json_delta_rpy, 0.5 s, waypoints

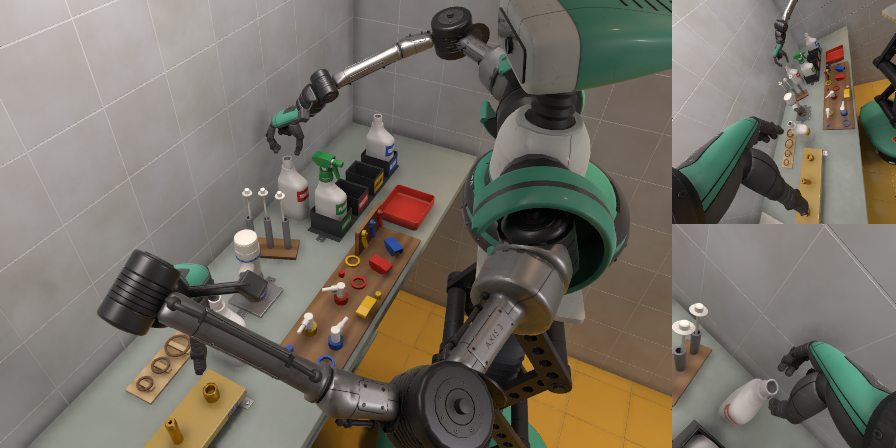R 578 -314 1041, 2 -1 -100, 100 -5 2, 42, tips 15 18 124, 24 75 125, 6 75 125, -10 41 66, -21 40 59. L 438 422 1259, 0 1 -100, -35 94 0, 96, tips 15 12 123, 21 -106 124, 4 -106 125, -13 -107 122, -28 -104 102. Base. Camera 156 784 1823, 19 -72 -67, -97 -24 -2

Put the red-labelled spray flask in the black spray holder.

{"right": {"position": {"x": -0.2, "y": 1.6, "z": -31.4}, "rotation": {"roll": 0.8, "pitch": 0.2, "yaw": 0.3}, "grip": 0.32, "thumb": {"thumb_x": 0.1, "thumb_y": 6.4, "thumb_z": 0.0}, "index": {"index_x": 0.0, "index_y": -5.1, "index_z": 0.0}, "middle": {"middle_x": 0.0, "middle_y": -6.0, "middle_z": 0.0}, "ring": {"ring_x": 0.0, "ring_y": 0.0, "ring_z": -0.2}, "little": {"little_x": 0.2, "little_y": 0.0, "little_z": -0.3}}, "left": {"position": {"x": 0.3, "y": 0.0, "z": -0.2}, "rotation": {"roll": -0.2, "pitch": 0.0, "yaw": 0.7}}, "base": {"forward": -0.3, "left": -0.3, "turn_left": 0.0}}
